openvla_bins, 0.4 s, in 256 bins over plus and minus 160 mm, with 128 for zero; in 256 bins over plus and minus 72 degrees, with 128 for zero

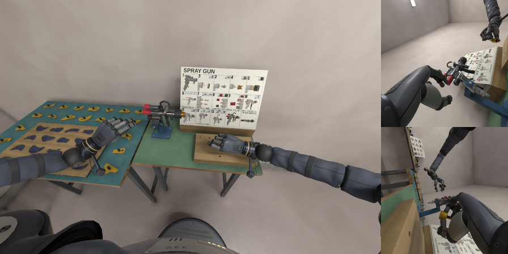R 96 72 589, -67 -17 72, -71 -15 -69, 8, tips 18 30 107, 18 62 108, 7 45 63, -10 42 56, -22 42 51. L -261 -7 551, 49 -44 75, -62 44 66, 30, tips 15 -25 125, 24 -70 125, 6 -69 126, -10 -40 66, -21 -40 59. Base. Camera 1393, 0 -67 -74

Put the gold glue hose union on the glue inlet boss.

118 122 96 109 101 153 0 128 128 128 128 128 128 128 128 128 128 128 128 128 128 128 128 128 128 128 128 128 78 128 128 128 128 128 128 128 128 128 128 128 128 128 128 128 128 128 128
